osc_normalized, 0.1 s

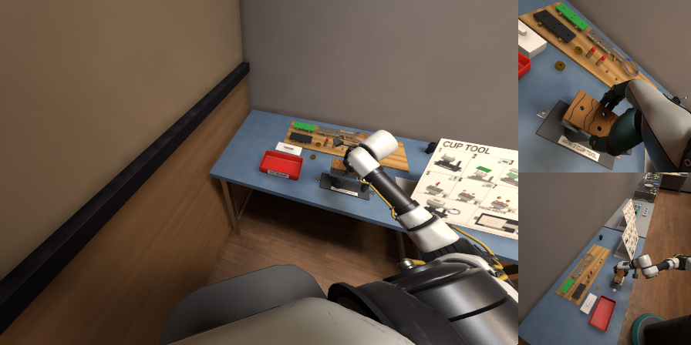R 439 -492 129, 0 0 -100, 82 -57 0, 50, tips 15 13 124, 24 78 125, 7 78 125, -10 40 59, -21 40 53. Base. Head -15 50. Camera 65 -26 663, 62 -16 -77, -26 -97 0

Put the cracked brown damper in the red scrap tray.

[0.024, 0.034, 0.038, 0.000, 0.000, 0.000, 0.27, 0.000, 0.000, 0.000, 0.000, 0.000, 0.000, 0.000, 0.000, 0.000, 0.000, 0.000, 0.000, 0.000, 0.000, 0.000, 0.000, 0.000, 0.000, 0.000, 0.000]
